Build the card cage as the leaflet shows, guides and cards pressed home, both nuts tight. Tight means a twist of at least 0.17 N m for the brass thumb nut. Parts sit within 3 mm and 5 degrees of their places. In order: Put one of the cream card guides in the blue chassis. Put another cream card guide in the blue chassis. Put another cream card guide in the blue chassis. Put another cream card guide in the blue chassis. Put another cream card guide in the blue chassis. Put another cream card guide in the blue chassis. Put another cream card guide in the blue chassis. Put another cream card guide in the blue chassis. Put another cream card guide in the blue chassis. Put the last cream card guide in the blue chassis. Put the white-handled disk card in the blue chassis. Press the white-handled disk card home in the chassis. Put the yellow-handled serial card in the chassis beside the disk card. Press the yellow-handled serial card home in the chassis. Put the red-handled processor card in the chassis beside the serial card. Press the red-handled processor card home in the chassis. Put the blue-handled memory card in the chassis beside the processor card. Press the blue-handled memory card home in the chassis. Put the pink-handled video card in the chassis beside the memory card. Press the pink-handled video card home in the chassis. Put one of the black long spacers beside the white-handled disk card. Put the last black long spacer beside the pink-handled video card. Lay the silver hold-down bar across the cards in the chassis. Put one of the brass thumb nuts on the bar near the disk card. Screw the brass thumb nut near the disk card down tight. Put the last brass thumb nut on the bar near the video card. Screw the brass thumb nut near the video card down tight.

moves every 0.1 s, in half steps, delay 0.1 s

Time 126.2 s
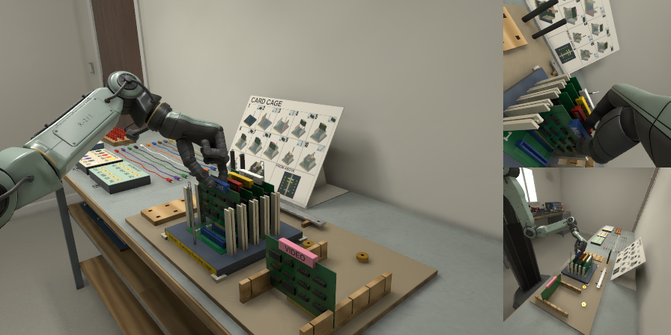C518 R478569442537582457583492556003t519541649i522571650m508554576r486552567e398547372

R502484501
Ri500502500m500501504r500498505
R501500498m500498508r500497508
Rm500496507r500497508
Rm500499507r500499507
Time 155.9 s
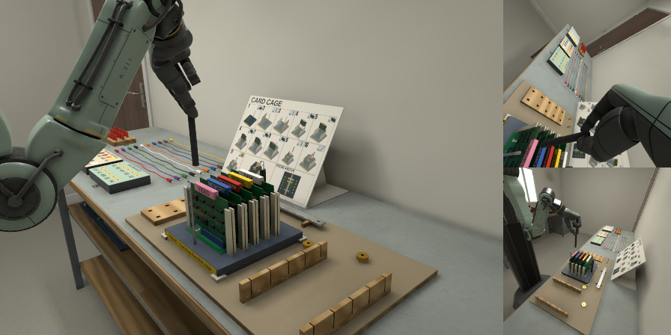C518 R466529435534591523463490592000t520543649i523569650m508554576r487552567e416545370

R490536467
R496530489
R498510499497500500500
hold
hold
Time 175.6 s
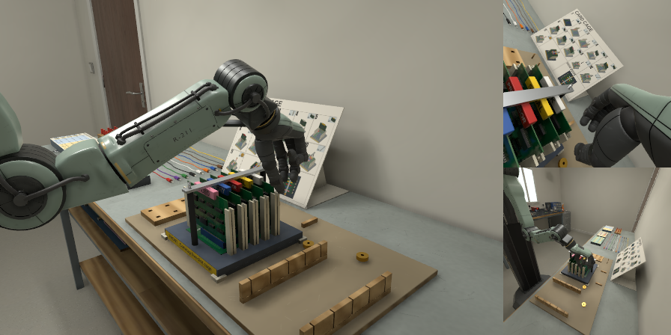C518 R515570437518598505545487588033t519531648i531583650m508583649r486548579e421543370

R530512493500526510500
R529514492502528511500
R528516493503528510500
R528520493501528508500
R528530493500526510500
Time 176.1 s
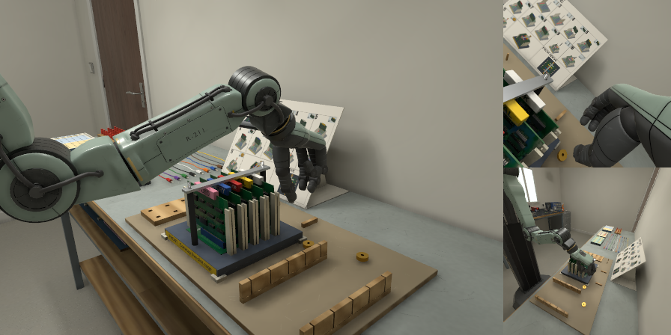C518 R524575435508600503570492571036t519529649i531584650m508584650r486548580e426541373

R525540494501524508500
R518546496501516506500
R508550496500508503500
R501546498
R498538499
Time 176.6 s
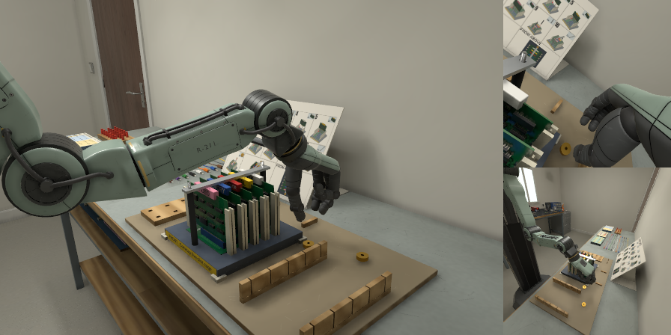C518 R528588434503600503579496561036t519529649i531584650m508584650r486548580e428541374

R500520500
R500506500
hold
hold
R499518502
R499538502
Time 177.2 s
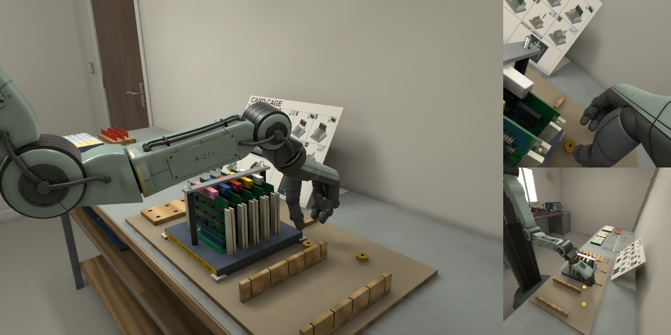C518 R528590434503600503579496561036t519529649i531584650m508584650r486548580e427541373

R500548500
R500546500
R500540500
R500530500
R498516499
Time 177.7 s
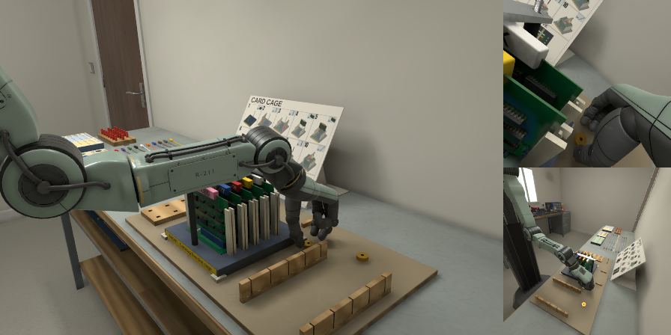C518 R528603434503600503579496561036t519529649i531584650m508584650r486548580e427541374

hold
hold
Rt500499500
Rt500502500i500496500m500498500
R500506500t500505500i500493500m500494500
Ri500493500
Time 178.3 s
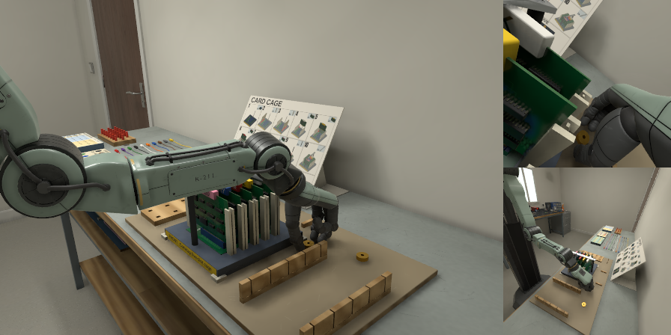C518 R528604434503600503579496561032t519529649i531580651m508582650r486548580e427541374

Ri500493500m500494500
R500508500t500506500i500493500m500494500
Rt500506500i500493500m500494500
Rt500507499i500493499m500494499
Rt500509499i500493499m500494500
